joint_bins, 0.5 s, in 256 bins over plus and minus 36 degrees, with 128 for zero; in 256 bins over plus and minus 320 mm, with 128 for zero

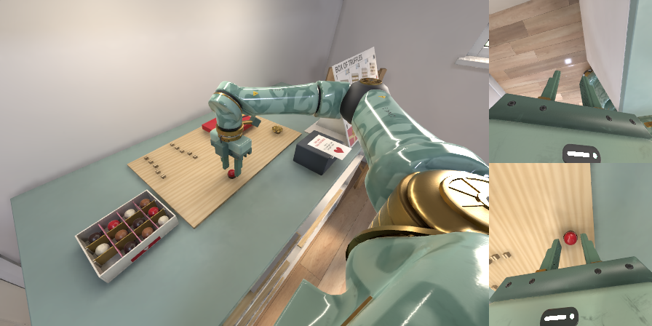R joints 102 65 -91 107 -125 105 -85, 505 -338 844, 1 0 -100, -100 -8 -1, 38. L joints 89 52 -64 96 129 -131 -118, 550 311 888, 0 -1 -100, -45 -89 1, 38. Torso joints 200. Base. Head -46 42. Camera 188 -61 1239, 51 -54 -67, -72 -69 0

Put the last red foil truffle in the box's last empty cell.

125 127 128 127 128 125 129 89 128 128 128 128 128 128 128 88 128 128 128 128 128 128
